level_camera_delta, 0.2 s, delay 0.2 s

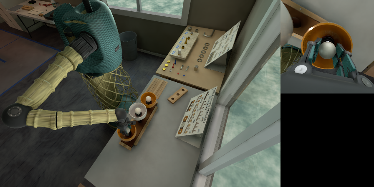R -196 964 399, 0 100 -1, -35 -1 -94, 45. Base. Camera 1144, -8 80 60, 100 10 0

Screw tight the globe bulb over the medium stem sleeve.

R502501500500596498494 B500500500
